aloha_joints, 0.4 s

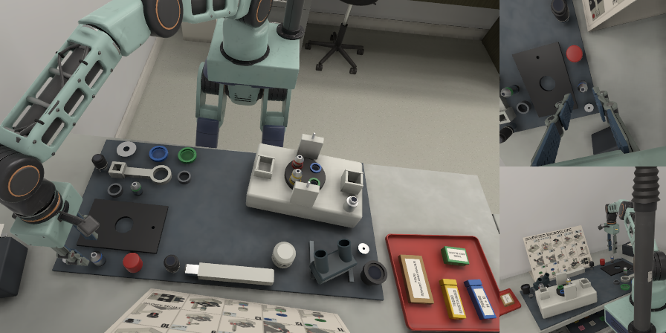R joints 28 63 14 42 -13 76 -110, 657 -269 110, 0 0 -100, 100 2 0, 42. Torso joints 356. Base. Camera 862 56 767, -56 -1 -83, -9 99 5
[0.494, 1.100, 0.244, 0.738, -0.221, 1.322, -1.917, 0.31, 0.356, 0.000, 0.000, 0.000]

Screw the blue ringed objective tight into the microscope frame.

[0.492, 1.138, 0.239, 0.771, -0.225, 1.251, -1.908, 0.31, 0.356, 0.000, 0.000, 0.000]
